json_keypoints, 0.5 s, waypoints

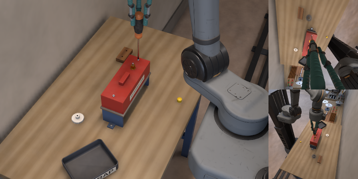R 469 -209 315, 0 0 -100, -54 -84 -1, 31. Base. Camera 70 694 1059, 28 -61 -74, -91 -42 0
{"arm": {"points": [468.9, -209.1, 435.2, 483.2, -187.1, 315.3, 455.8, -230.2, 315.0]}, "base": [0.0, 0.0, 0.000]}

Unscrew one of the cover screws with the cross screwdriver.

{"arm": {"points": [465.4, -207.7, 435.3, 485.8, -211.6, 315.5, 446.7, -204.6, 315.2]}}
